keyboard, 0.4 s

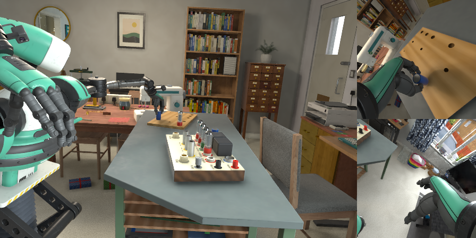R -237 147 441, 1 100 0, 99 -1 -15, 96, tips 15 -12 123, 21 106 124, 4 106 125, -13 107 122, -28 104 102. L -109 368 1640, 1 100 0, -48 0 -88, 27, tips 15 -25 124, 24 -67 126, 6 -67 125, -10 -40 66, -22 -39 60. Base. Camera 433, 1 24 97, 100 -5 0

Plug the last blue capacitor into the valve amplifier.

L> f1 x19 thumb 3 -36 -14 index -2 12 -5 middle -1 18 -6 ring 0 0 -4 little 1 0 -4
